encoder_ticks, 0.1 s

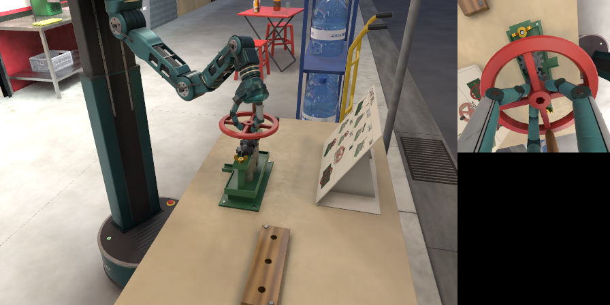R joints -8 52 83 -16 -100 -163, 635 52 224, -4 0 -100, -96 29 4, 34, tips 0 -15 151, 26 15 152, -25 15 152. Torso joints 627. Base. Camera 1319 -732 719, -62 61 -49, 72 70 -2
1954,2639,2990,1870,916,199,34,0,-15,151,26,15,152,-25,15,152,627,0,0,2048

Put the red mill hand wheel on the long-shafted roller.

1955,2632,2993,1871,919,200,19,0,8,138,-10,-3,130,10,-1,131,627,0,0,2048
